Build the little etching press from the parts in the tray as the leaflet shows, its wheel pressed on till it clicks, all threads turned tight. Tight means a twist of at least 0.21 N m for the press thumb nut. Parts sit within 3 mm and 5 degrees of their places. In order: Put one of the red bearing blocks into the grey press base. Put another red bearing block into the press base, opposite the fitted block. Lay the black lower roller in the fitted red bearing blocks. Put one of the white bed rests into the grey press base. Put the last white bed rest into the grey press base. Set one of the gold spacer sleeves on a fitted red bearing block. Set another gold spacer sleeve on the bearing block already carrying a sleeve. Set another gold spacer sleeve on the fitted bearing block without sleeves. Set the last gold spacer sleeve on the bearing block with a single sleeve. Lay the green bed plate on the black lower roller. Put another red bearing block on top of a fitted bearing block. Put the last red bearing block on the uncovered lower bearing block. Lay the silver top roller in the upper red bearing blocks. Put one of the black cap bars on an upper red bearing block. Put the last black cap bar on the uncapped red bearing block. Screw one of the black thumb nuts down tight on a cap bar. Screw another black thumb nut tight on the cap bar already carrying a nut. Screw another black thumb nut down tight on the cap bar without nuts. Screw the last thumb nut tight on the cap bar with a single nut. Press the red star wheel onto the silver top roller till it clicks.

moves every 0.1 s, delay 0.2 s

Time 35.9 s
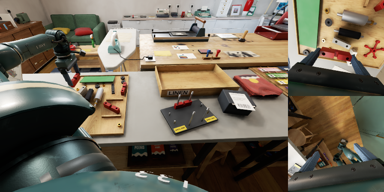C542 R615561223500600500483500401110e611532153 L410596390500600501497501400096e397538315 E541542

L559496479499514500500
L560496479500514500500
L560496479500513499500
L560496479499513499500
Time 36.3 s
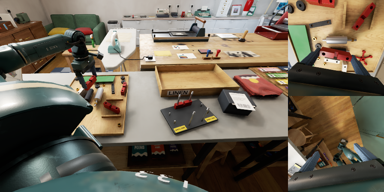C542 R615561223500600500483500401110e611532153 L435594380499600500476500403096e397539315 E541542

L559496479499514499500
L559496479499514500500
L558496479500513500500
L559495479500513499500
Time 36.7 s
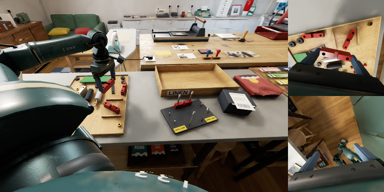C542 R615561223500600500483500401110e611532153 L460592370500600500457500410096e402539322 E541542

L559495479499514499500e533502528
L559495479499514500500e538500529
L559495479500513500500e542501526
L558495479500513500500e545501524
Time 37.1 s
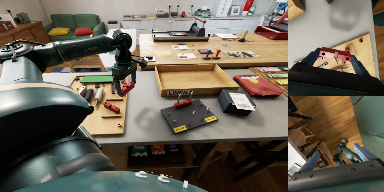C542 R615561223500600500483500401110e611532153 L485591361500600500439500420096e415541333 E541542

L558495479500514499500e550500521
L559496479500514499500e553498518
L559497478500513499500e556499514
L559498478500513500500
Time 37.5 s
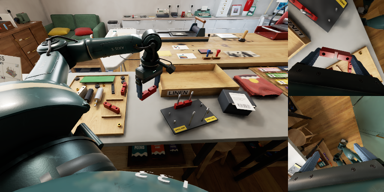C542 R615561223500600500483500401110e611532153 L510588351499600500425500434096e435541344 E541542

L558499478500514500500
L558499478500514499500
L557500479500513499500
L554500480500513499500
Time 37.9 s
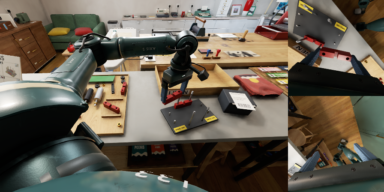C542 R615561223500600500483500401110e611532153 L535587341499600500413499451096e460541348 E541542

L544500483500511500500
L531500488500507500500
L516499494500503499500
L505499499
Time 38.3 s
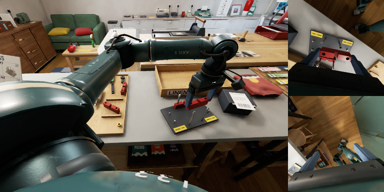C542 R615561223500600500483500401110e611532153 L557587332499600500405499468096e483540345 E541542

hold
hold
hold
L500505501501500500500
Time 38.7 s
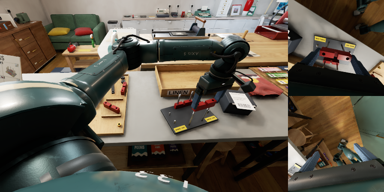C542 R615561223500600500483500401110e611532153 L562587331500600500404500471096e487540343 E541542

L500510502502500500500
L501512501
L500512500
L500513500
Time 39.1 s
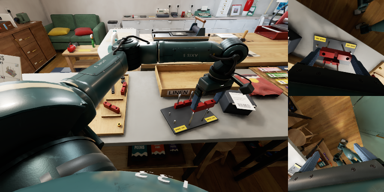C542 R615561223500600500483500401110e611532153 L562589331500600502404501471096e487541343 E541542

L500512500
L500507500
hold
hold
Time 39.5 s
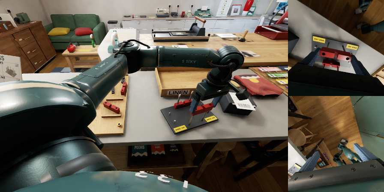C542 R615561223500600500483500401110e611532153 L562594331500600502404501471096e487544343 E541542

L500510500
L500521500
L500528500
L499529500
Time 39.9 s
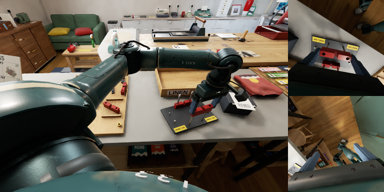C542 R615561223500600500483500401110e611532153 L562597331500600502404501471096e487545343 E541542

L499528500
L500524500
L500517500
L500510500501500500500
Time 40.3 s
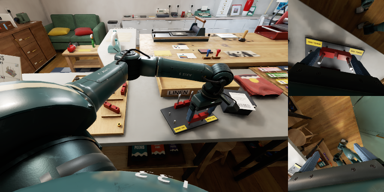C542 R615561223500600500483500401110e611532153 L562609331500600502404501471096e487551343 E541542

L500504501
hold
hold
L500502500500500500510
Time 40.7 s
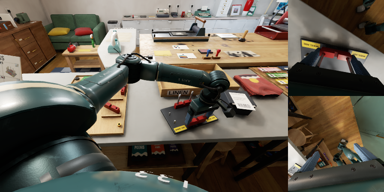C542 R615561223500600500483500401110e611532153 L562614332500600502404501471096e487553342 E541542

L500502500500500500508
hold
hold
L499497500
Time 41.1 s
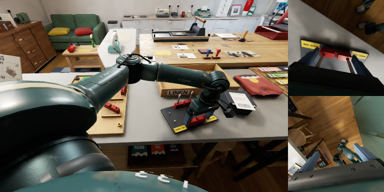C542 R615561223500600500483500401110e611532153 L562614331500600502404501471104e487553342 E541542

L500484500
L500469500
L501456499
L499450499500500500460
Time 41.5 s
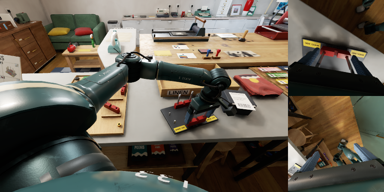C542 R615561223500600500483500401110e611532153 L562610331500600502404501471104e487552342 E541542

L493449501499496500460
L482455505499490500460
L466473511499480500460
L452490517499472500460
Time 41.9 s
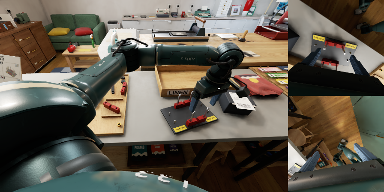C542 R615561223500600500483500401110e611532153 L559589332500600502406501467088e486543344 E541542

L445499520500468500462
L444500519500467500500e443498504
L444502518499468501500
L445504519499468500500
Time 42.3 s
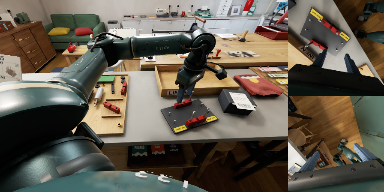C542 R615561223500600500483500401110e611532153 L539584339500600502427501431052e468540348 E541542

L445507520500468500500
L444508520500468501500
L445510519500468501500
L445511519500467501500
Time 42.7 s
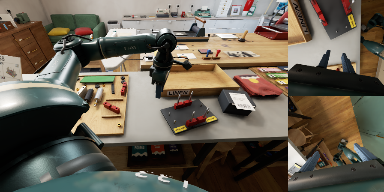C542 R615561223500600500483500401110e611532153 L515587348501600500468501405037e443541346 E541542

L445512519500468501500
L445512519501468501500
L445511518501468500500
L444511518501468500500
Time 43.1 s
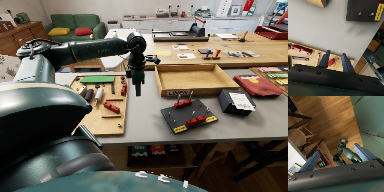C542 R615561223500600500483500401110e611532153 L492592356500600500516500401037e421542338 E541542

L445511519500468501500
L445512519500468501500
L445511519501468500500
L445511518501468500500
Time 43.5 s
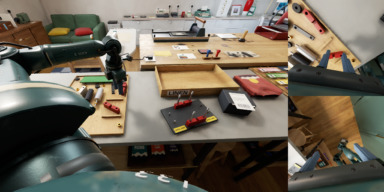C542 R615561223500600500483500401110e611532153 L469597365500600500560500420037e406540326 E541542

L445511518500468501500e485499482
L446511518500468501500e488501485
L447511518501469500500
L449510517501471500500
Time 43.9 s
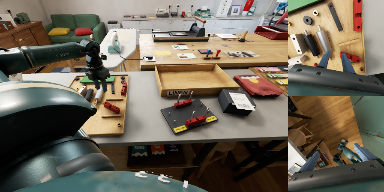C542 R615561223500600500483500401110e611532153 L445602373500600500591500458037e398538316 E541542

L459508513500476501500
L471505509501483501500
L485503505501491501500
hold
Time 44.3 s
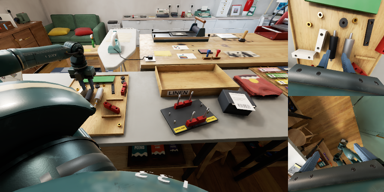C542 R615561223500600500483500401110e611532153 L426606380500600500600500496037e395538312 E541542

hold
hold
hold
L502510499500501499500
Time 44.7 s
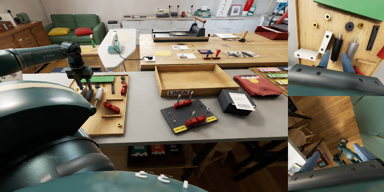C542 R615561223500600500483500401110e611532153 L423607381500600500600500501037e395538312 E541542

L503520497
L502524498
L501523499500500499500
L500518500
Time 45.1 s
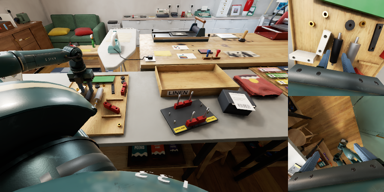C542 R615561223500600500483500401110e611532153 L424612380500600500600500500037e395538313 E541542

L499513500500500500500
L500506500
hold
hold
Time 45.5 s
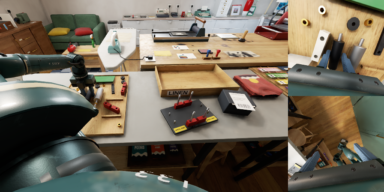C542 R615561223500600500483500401110e611532153 L424619380501600500600499501037e396538314 E541542

L500500500500500500485
L500500500
hold
hold
hold
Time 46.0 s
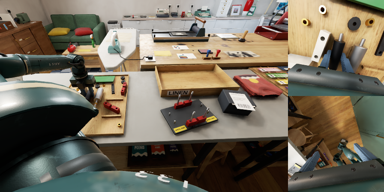C542 R615561223500600500483500401110e611532153 L424619380501600500600499501032e396538314 E541542

hold
L502484500
L503467500
L509454498e494501492
L520451495500498500500
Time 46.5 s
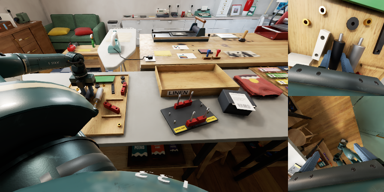C542 R615561223500600500483500401110e611532152 L424615380501600500600499500031e396538314 E541542

L538464492500497500500
L552481488500497500500
L560490486500497500500
L560491486500496500500
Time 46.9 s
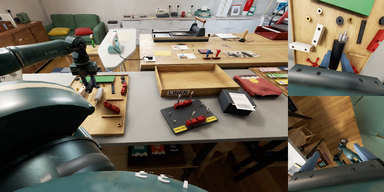C542 R615561223500600500483500401110e611532153 L436599377501600500600499503031e395538312 E541542

L560492486500496500500
L560492486500496499500
L560492486500497499500
L559492485500497500500
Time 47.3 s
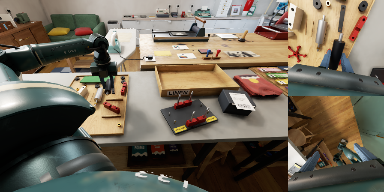C542 R615561223500600500483500401110e611532153 L461596370500600500600500509031e401539321 E541542

L560491485500496500500
L560491485500496500500e539502529
L560491486500496500500e542500527
L559491486500496500500e547499525
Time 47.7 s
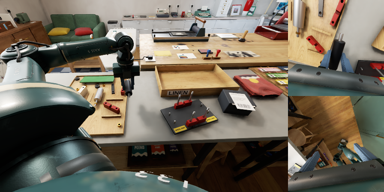C542 R615561223500600500483500401110e611532153 L486593364500600500599500514031e414542333 E541542

L559492485500496500500e548501521
L560492485500497499500e552500518
L560494484500497499500e553499514
L560495485500496500500e556498510
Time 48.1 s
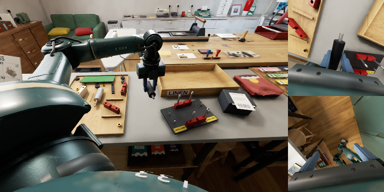C542 R615561223500600500483500401110e611533153 L512590357500600500598500520031e434542343 E541542

L559496485500496500500
L559497485500497499500
L558498485500497499500
L555501486500497500500
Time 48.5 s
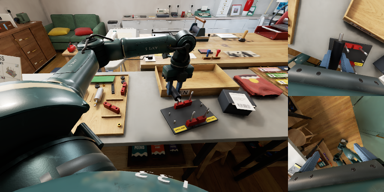C542 R615561223500600500483500401110e611532153 L537589350500600500597500525031e459542348 E541542

L538515490500498500500
L518530495
L504534499500499499500
L500528501
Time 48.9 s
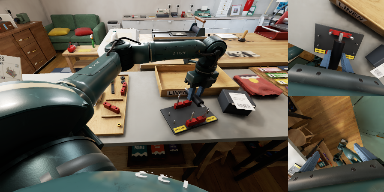C542 R615561223500600500483500401110e611532153 L557593345500600500596500528031e480543345 E541542

L499516500501500500500
hold
hold
hold
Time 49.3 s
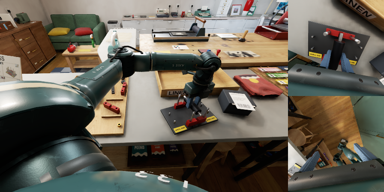C542 R615561223500600500483500401110e611532153 L558604345500600500596500529031e481549345 E541542

hold
L500502502
L500507503500500499500
L500509502
L500509500
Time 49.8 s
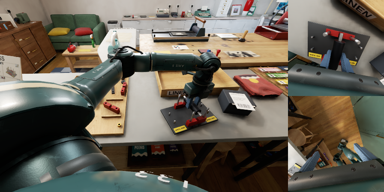C542 R615561223500600500483500401110e611532153 L558605345501600500596499529031e481549345 E541542

L500512499501500500500
L499515499
L500514500
L500511500
